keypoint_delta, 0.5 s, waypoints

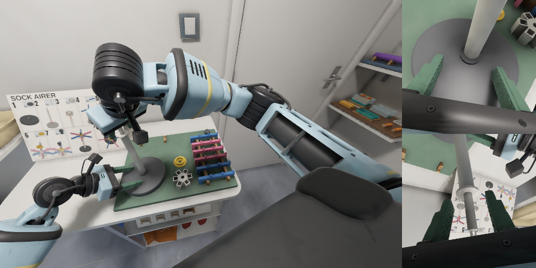R -229 249 290, -48 82 33, -56 1 -83, 45. L -254 463 269, 60 58 55, 67 0 -74, 70. Base. Head -26 43. Camera 524, 0 68 73, 100 0 0

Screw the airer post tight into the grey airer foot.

R444492540612546422613545422 L500502500497502503503502497 B500500500
